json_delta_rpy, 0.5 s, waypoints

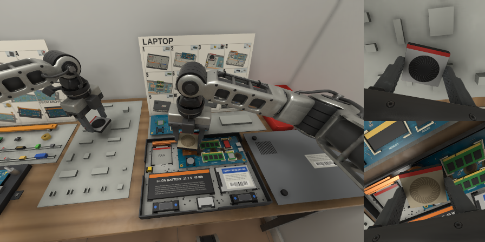R 401 -56 69, 0 1 -100, -23 -97 -1, 63. L 508 260 68, 0 1 -100, 95 -32 0, 63. Base. Head -6 46. Camera 120 -8 441, 69 -7 -72, -10 -100 0

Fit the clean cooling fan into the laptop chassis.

{"right": {"position": {"x": 42.2, "y": -199.5, "z": 0.9}, "rotation": {"roll": -0.2, "pitch": 0.4, "yaw": -30.1}, "grip": 0.53}, "left": {"position": {"x": -62.5, "y": -108.9, "z": 0.0}, "rotation": {"roll": 0.0, "pitch": 0.1, "yaw": -34.4}, "grip": 0.53}, "base": {"forward": -0.2, "left": 0.0, "turn_left": 0.0}, "head": {"pan": 0.1, "tilt": -0.1}}
